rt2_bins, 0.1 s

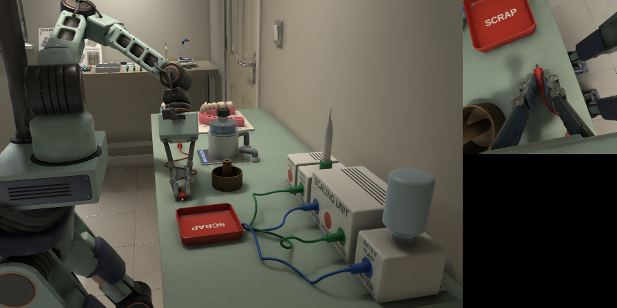R 281 -14 24, -3 -52 -85, -100 6 0, 14. Base. Camera 222 -914 450, 18 92 -35, 98 -20 0

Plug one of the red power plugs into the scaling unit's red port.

0 129 128 130 128 128 128 240 128 128 128
